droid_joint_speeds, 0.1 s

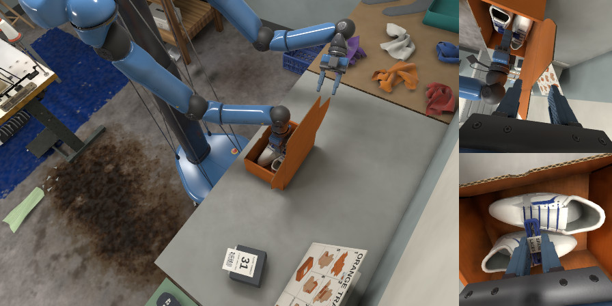R joints -26 26 67 0 -93 25, 539 8 911, 0 0 -100, -2 100 0, 22. L joints 19 31 80 58 -107 -76, 620 207 1121, 18 -80 -58, 98 21 0, 46. Torso joints 802. Base. Camera 901 -555 2030, -41 32 -85, 79 59 -15

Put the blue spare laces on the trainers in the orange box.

[0.01, 0.01, -0.02, 0.00, 0.01, -0.01, 1.00, -0.01, 0.01, -0.02, -0.01, 0.01, 0.00, 0.51, 0.000, 0.000, 0.000, 0.00]
